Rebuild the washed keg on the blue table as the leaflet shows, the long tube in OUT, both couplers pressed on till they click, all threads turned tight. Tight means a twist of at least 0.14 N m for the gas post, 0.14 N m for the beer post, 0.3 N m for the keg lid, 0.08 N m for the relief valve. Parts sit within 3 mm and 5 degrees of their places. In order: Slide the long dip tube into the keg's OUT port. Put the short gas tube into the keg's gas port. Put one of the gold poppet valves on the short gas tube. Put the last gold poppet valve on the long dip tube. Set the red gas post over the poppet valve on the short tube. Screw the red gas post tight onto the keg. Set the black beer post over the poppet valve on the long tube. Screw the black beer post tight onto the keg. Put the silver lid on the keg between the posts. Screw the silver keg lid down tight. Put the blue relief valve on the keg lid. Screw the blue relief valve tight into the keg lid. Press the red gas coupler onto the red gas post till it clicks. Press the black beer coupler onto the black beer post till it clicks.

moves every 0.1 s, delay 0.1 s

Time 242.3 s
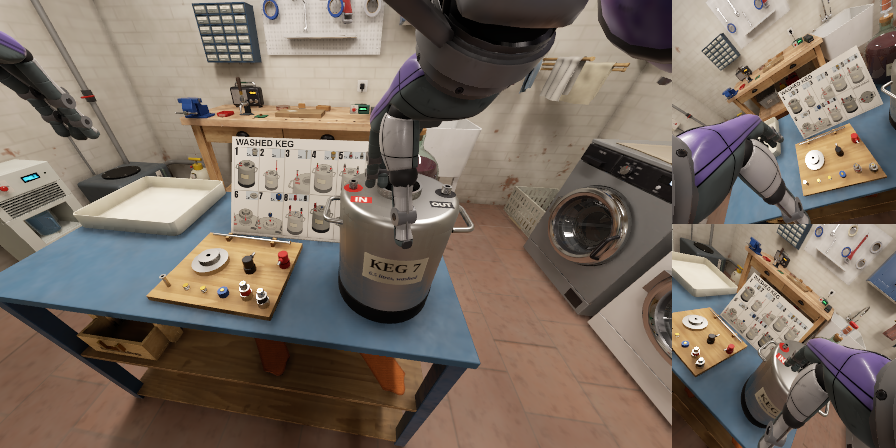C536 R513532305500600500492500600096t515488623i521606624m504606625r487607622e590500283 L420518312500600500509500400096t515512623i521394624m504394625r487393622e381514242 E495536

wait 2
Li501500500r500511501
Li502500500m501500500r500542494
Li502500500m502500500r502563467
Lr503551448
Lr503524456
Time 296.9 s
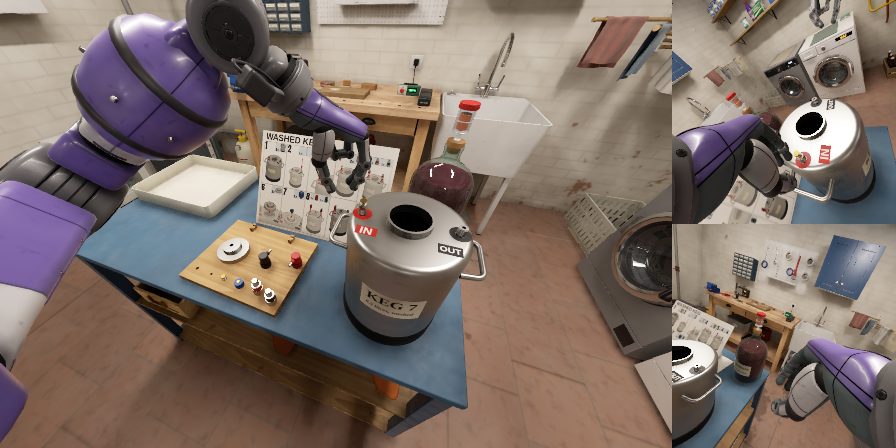C542 R601533286475593526521479595020t515529625i524564625m506564625r490540566e617528183 L499549330503600501408503462021t515471625i524436625m506435625r490460566e415541308 E518543

L449510504499492501500
L450516504499492501500
L452521504500492501500
L454526504500492501500
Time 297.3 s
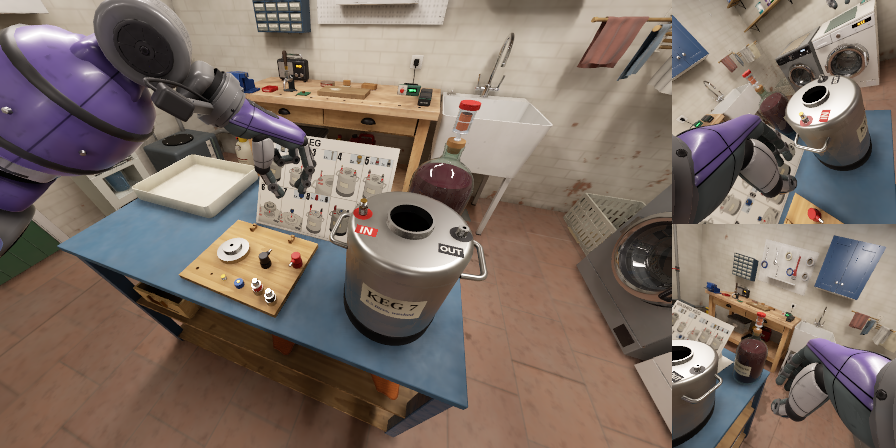C542 R601533286475593526521479595020t515529625i524564625m506564625r490540566e617528183 L474556331502600501414502449021t515471625i524436625m506435625r490460566e392539289 E518543

L458529503499492500500
L459530503499492500500
L459533503500491501500
L461534503500491501500
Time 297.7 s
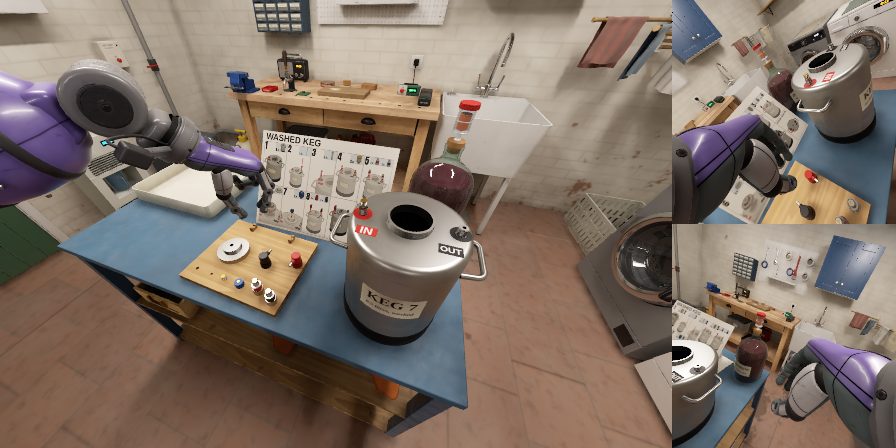C542 R601533286475593526521479595020t515529625i524564625m506564625r490540566e617528183 L458567333502600500420502440021t515471625i524436625m506435625r490460566e382533274 E518543

L461535502500492501500
L461536502500492501500
L462537503500491500500e496487482
L465537503500492500500
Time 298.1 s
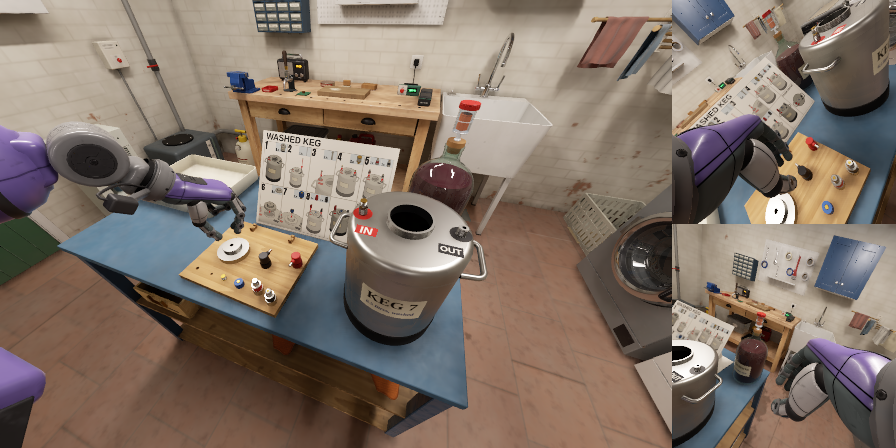C542 R601533286475593526521478595020t515529625i524564625m506564625r490540566e617528183 L439585334501600500429501429021t515471625i524436625m506435625r490460566e377522260 E518543

L469541502500492501500
L475544501500493501500
L482546501500496500500
L489545501
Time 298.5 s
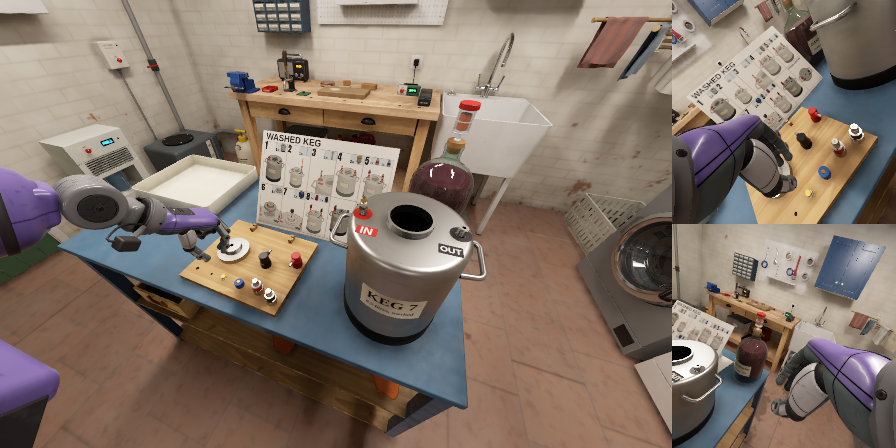C542 R601533286475593526521479595020t515529625i524564625m506564625r490540566e617528183 L428601334500600500436500423021t515471625i524436625m506435625r490460566e377521259 E518543

L495536501
L498527500
L500514500
hold
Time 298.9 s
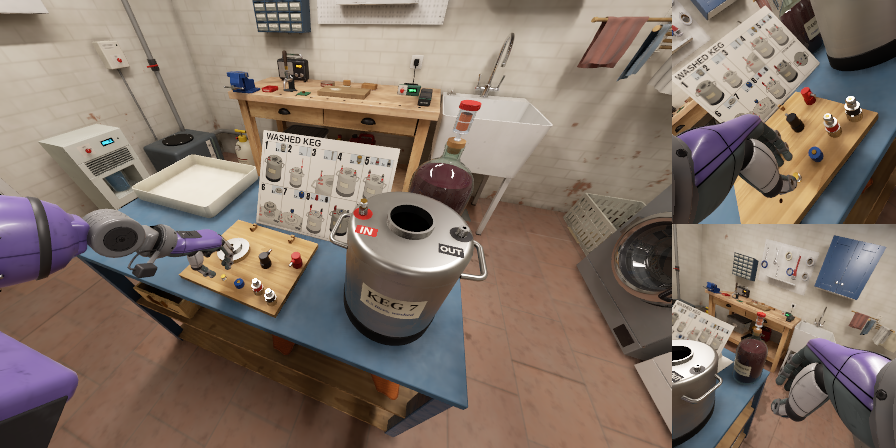C542 R601533286475593526521479595020t515529625i524564625m506564625r490540566e617528183 L426616334500600500436500423021t515471625i524436625m506435625r490460566e378527263 E518543

L500500500
hold
L500501500
L500507500
L500514500
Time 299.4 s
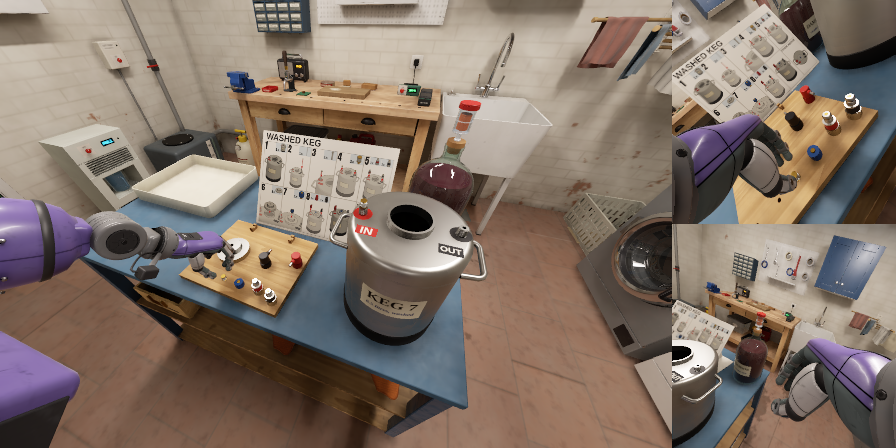C542 R601533286475593526521479595020t515529625i524564625m506564625r490540566e617528183 L426617335500600500436500423021t515471625i524436625m506435625r490460566e378528264 E518543

L500515500
L500513500
L500508500
hold
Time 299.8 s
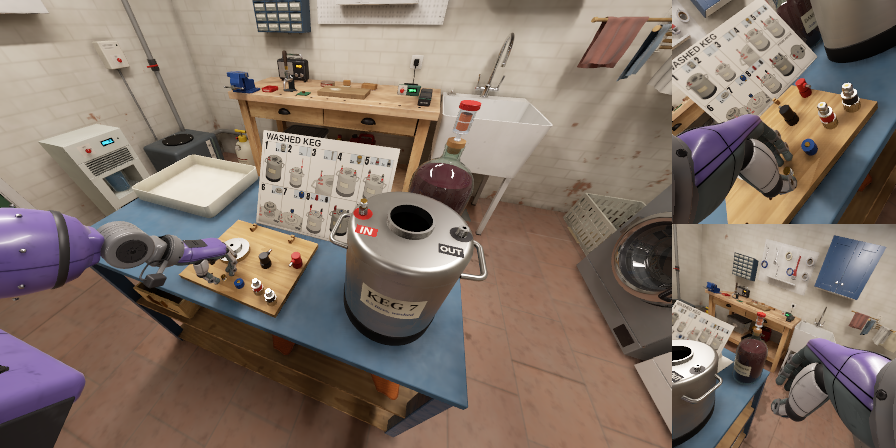C542 R601533286475593526521479595020t515529625i524564625m506564625r490540566e617528183 L427623334500600500436500423021t515471625i524436625m506435625r490460566e378530266 E518543

hold
Lt500496500i499502500m500503500
Lt500494500i499504500m500505500
Lt500494500i500504500m500505500
Lt500494500i500504500m500505500
